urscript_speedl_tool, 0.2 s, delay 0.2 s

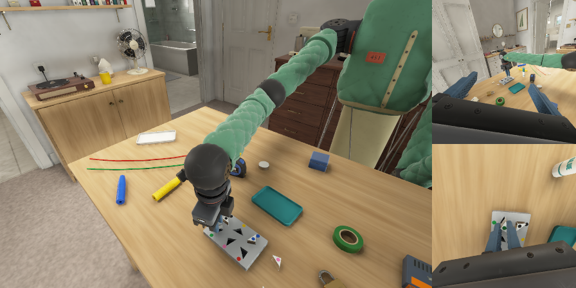R -14 459 330, 5 99 11, 40 -12 91, 13. L 542 180 411, -98 7 -16, -12 37 92, 110. Camera 498, -2 55 84, 100 3 0

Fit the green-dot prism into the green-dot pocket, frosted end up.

speedl(in_tool([0.003, -0.007, 0.010, 0.00, 0.00, 0.00]), a=5) # right
rq_move(255) # right
speedl(in_tool([0.000, 0.000, 0.000, 0.00, 0.00, 0.00]), a=5) # left
rq_move(0) # left
